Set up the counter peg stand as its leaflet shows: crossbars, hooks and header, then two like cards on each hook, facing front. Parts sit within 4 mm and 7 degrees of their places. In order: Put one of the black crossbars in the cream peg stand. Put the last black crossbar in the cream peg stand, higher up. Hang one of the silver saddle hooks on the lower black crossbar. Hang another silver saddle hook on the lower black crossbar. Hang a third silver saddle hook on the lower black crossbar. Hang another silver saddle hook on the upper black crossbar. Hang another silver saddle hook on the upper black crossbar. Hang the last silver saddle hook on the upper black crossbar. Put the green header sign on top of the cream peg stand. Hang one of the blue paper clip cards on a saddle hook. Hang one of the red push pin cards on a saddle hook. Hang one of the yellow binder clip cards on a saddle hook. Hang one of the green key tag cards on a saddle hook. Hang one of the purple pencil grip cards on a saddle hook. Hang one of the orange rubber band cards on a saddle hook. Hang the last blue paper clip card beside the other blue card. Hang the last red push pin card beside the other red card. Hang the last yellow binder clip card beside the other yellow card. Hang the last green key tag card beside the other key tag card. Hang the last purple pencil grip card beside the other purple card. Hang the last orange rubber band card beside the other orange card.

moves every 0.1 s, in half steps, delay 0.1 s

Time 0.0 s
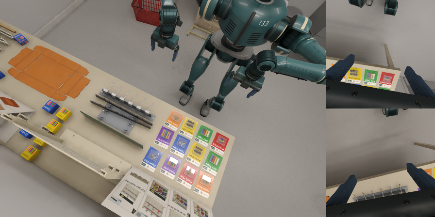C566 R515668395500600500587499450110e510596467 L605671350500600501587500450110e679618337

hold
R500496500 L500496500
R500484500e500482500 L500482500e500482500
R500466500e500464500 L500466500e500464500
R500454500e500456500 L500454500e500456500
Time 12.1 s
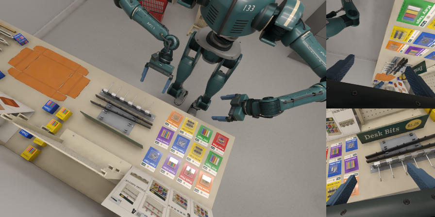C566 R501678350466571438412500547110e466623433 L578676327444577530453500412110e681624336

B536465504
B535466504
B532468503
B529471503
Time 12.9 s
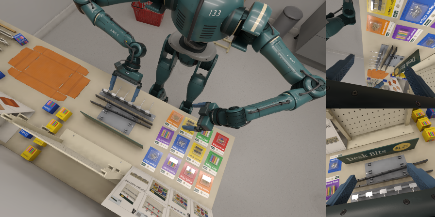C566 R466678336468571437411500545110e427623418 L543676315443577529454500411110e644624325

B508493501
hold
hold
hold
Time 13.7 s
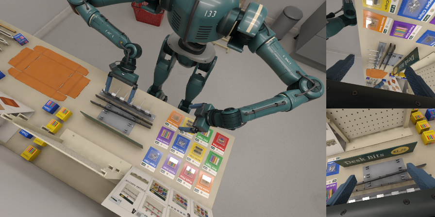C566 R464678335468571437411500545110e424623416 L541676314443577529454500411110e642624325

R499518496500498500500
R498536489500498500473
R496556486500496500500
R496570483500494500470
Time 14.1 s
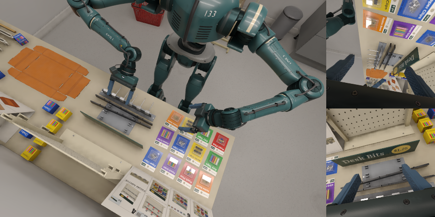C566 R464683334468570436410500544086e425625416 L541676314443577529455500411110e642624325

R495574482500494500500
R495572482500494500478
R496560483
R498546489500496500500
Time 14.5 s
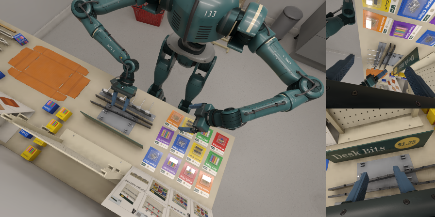C566 R463699330471571435408500540050e426632414 L541676314443577529455500411110e642624325

R499524496
hold
hold
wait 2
R497520492499498498500
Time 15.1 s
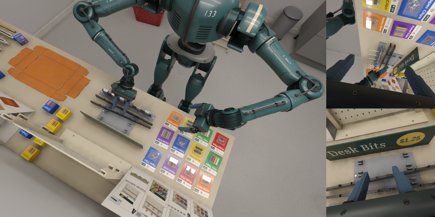C566 R462703329472571435408500539050e427635413 L541676314443577529455500411110e642624325

R497538488
R496540491
R498530497
R500516500
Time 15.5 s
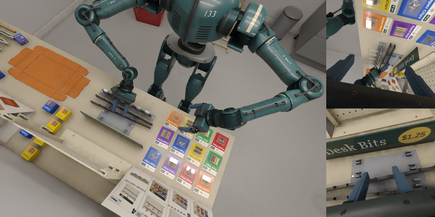C566 R462710326473571434408500538050e429639412 L541676314443577529455500411110e642624325

hold
hold
R500500500498498501474
hold
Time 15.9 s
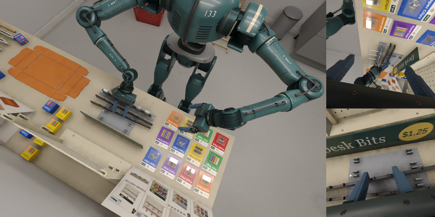C566 R462712327473570434407500538050e429640412 L541676314443577529455500411110e642624325

R500500500500500500500
hold
hold
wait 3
R500476500
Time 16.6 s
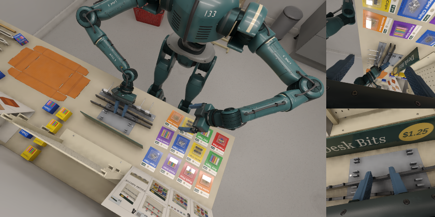C566 R462712327473570434407500538036e429640412 L541676314443577529455500411110e642624325

R499448498
R497420492e487450502
R491404482500502500500
R479410461
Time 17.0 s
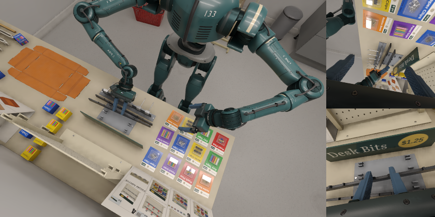C566 R461702326473570434407500538036e427634412 L541676314443577529454500411110e642624325

R468424442500504500500
R462432429500504500500
R461438423500504500500
R459440424500506500500
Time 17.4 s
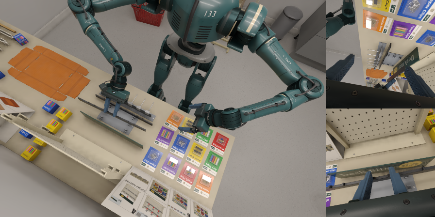C566 R455684315472571435408500540036e427624409 L541676314443577529455500411110e642624325

R459442424
R458442422498504501500
R458446422498504501500
R456456419500504500500
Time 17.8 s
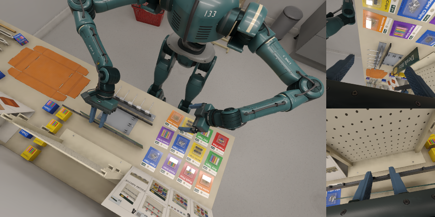C566 R445670295469571436410500543036e433617398 L541676314443577529455500411110e642624325

R456468416
R464484428
R472496447
R484500472
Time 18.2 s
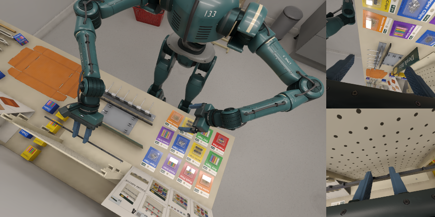C566 R437664280469571437410500545036e441617389 L541676314443577529455500411110e642624325

R494500492
R500500500
hold
R499500498
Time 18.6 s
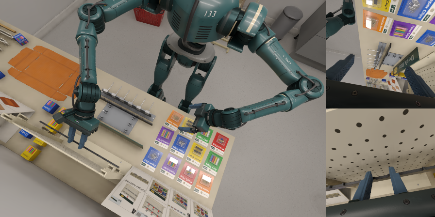C566 R435664276468571437410500545036e443618386 L541676314443577529454500411110e642624325

R497506488498500501500
R494510477497498502500
R494514484
R499514496
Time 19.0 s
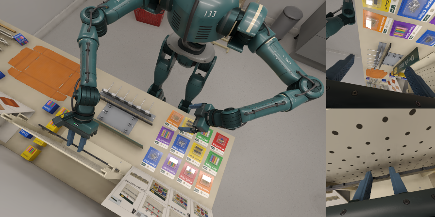C566 R434666273468570435410500544036e445620384 L541676314443577529455500411110e642624325

R500518500
R500522500
R500524500e503502498
R501520502e502500496
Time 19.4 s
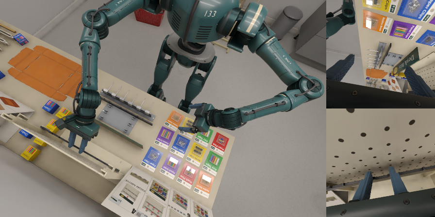C566 R434671273468569435410500544036e447622383 L541676314443577529455500411110e642624325

R501510502e501504497
hold
hold
hold
R500502500502500499512
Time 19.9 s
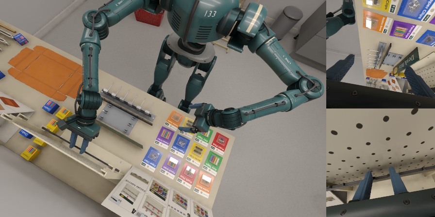C566 R434672273468569435410500544036e447622383 L541676314443577529455500411110e642624325

hold
hold
R498502501
R499500503
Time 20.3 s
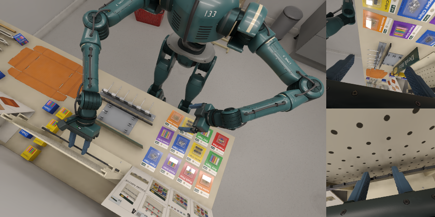C566 R434672273469570436410500544048e447622383 L541676314443577529455500411110e642624325

R508490519
R519484540
R532496565502500499500
R542516580503500498500
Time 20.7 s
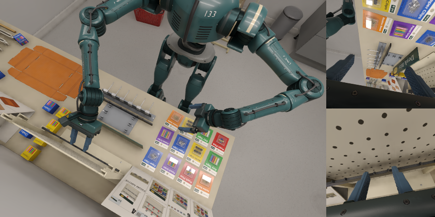C566 R436670277469570436410500544048e443620387 L541676314443577529454500411110e642624325

R544530588505500497500
R544536588506502498500
R544538588506502498500
R546538587507500496500e477506537
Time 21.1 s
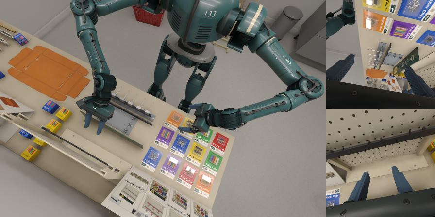C566 R447677298469572438410500545048e432621400 L541676314443577529454500411110e642624325

R545538590507500496500e480506535
R544540588506500498500e482512534
R542550585506500498500e487524528
R540558579e491528523
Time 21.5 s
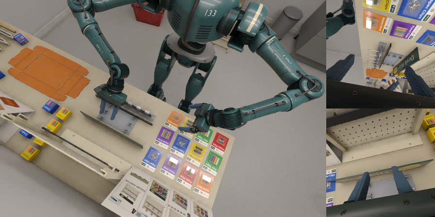C566 R456685317471575441410500544048e428624408 L541676314443577529454500411110e642624325

R536566572
R532572563502500499500
R526564550
R518546538
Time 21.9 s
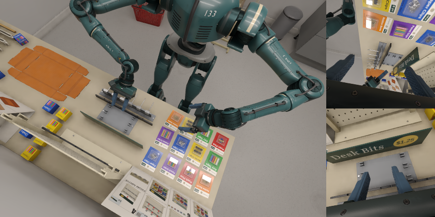C566 R463698331471576442410500545048e427630411 L541676314443577529454500411110e642624325

R509526521
hold
hold
hold
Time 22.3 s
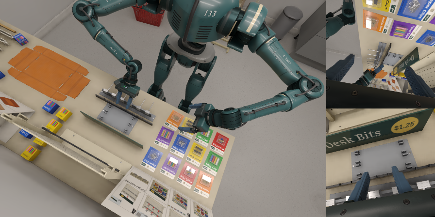C566 R466705336471577442411500545048e427634412 L541676314443577529455500411110e642624325

R498520494
R498540489500498500500
R497540492
R498530497
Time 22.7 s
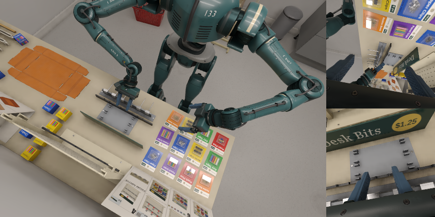C566 R465709335472577442410500544048e428636411 L541676314443577529455500411110e642624325

R500516500
R500506500
hold
R500500500500500500476
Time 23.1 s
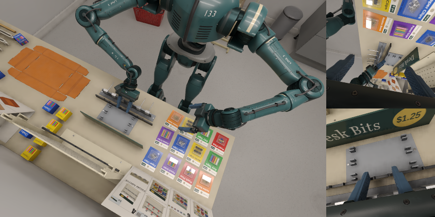C566 R465713334472577442410500544048e429638411 L541676314443577529455500411110e642624325

hold
hold
hold
hold
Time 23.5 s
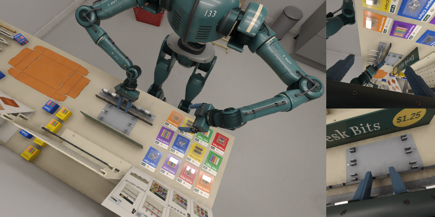C566 R465713334472577442410500544037e429638411 L541676314443577529455500411110e642624325

hold
R500476500
R500450500
R498422494
R494406487
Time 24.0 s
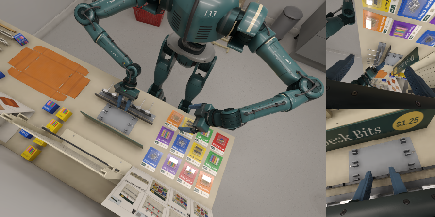C566 R465708334472577442410500544036e428635411 L541676314443577529455500411110e642624325

R487402473e492442498
R481408460e497444492
R476414449498500501500e501450490
R472418444
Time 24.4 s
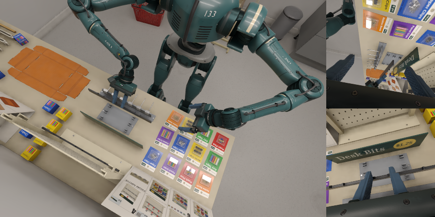C566 R462685328472577442410500544036e426621411 L541676314443577529455500411110e642624325

R471420442
R471420442
R471420442
R471420442498500501500
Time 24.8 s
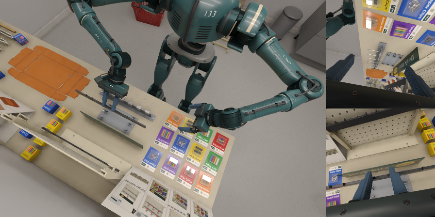C566 R455668315471576442410500544036e428613407 L541676314443577529455500411110e642624325

R471420442
R471420442
R471420445
R471420445
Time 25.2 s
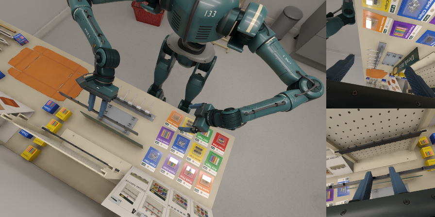C566 R450653304471576442410499544036e431608403 L541676314443577529455500411110e642624325

R471422442
R469426439
R465438430
R462458425
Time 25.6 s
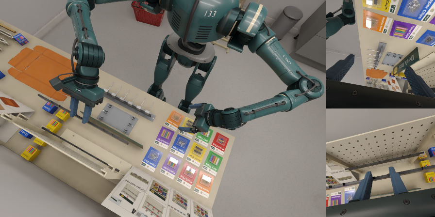C566 R442634289471576442410499544036e440602392 L541676314443577529455500411110e642624325

R466478431
R473494448
R484500472
hold
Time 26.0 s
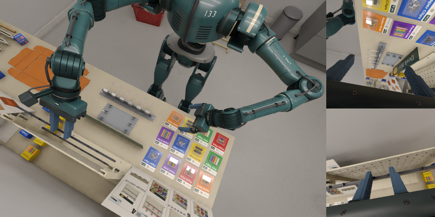C566 R436629276471576442410499544036e450603382 L541676314443577529455500411110e642624325

hold
hold
R496508491
R492518484
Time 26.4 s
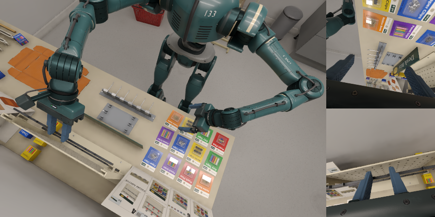C566 R435630276471576441410499544036e450603382 L541676314443577529454500411110e642624325

R494520487
R498516497
R500516500
R501520502e494504502
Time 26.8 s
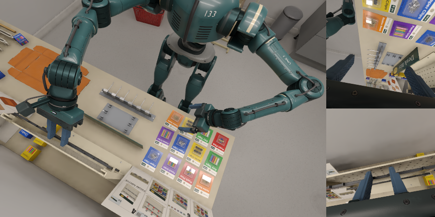C566 R434634273471576441410499544036e452605380 L541676314443577529455500411110e642624325

R500524500e495502503
R500520500
R499512503
hold
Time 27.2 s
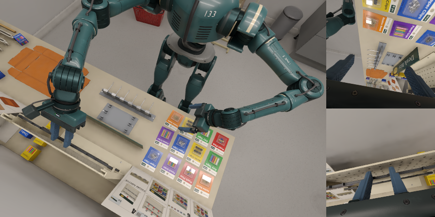C566 R434638273471575441410499544036e451606380 L541676314443577529455500411110e642624325

hold
hold
R500504500502500499512
hold
hold
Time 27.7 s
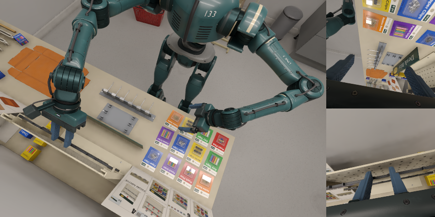C566 R434638273471575441410500544038e451606381 L541676314443577529455500411110e642624325

hold
R502498511
R511488531
R515494555498500501500
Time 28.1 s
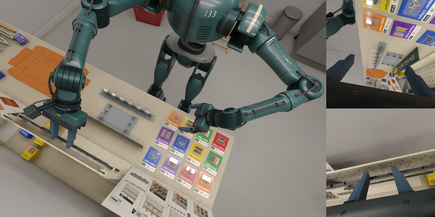C566 R434639274471576442410499544048e450606381 L541676314443577529455500411110e642624325

R512522576497500502500
R507550587
R506562588498500501500
R504564586498500501500
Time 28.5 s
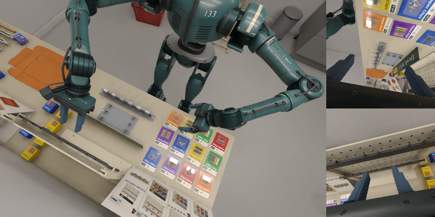C566 R437643289470574440410499544048e436606396 L541676314443577529454500411110e642624325

R504564586498500501500
R504564586498500501497e463520570
R504564586e469518569
R504564586498500501500
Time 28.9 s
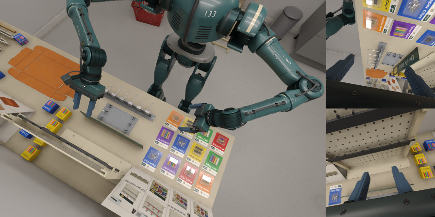C566 R438659310469573439410499544045e425612415 L541676314443577529454500411110e642624325

R504564586
R503564587498500501500
R502564585498500501500
R503562584498500501500
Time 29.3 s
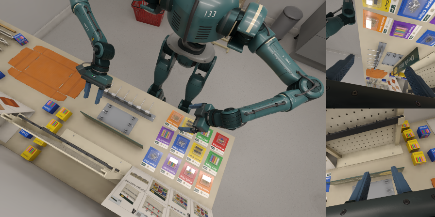C566 R439673330468571438410499544045e421619431 L541676314443577529454500411110e642624325

R504562586498500501500
R504564586498500501500
R503564584498500501500
R507568579498500501500
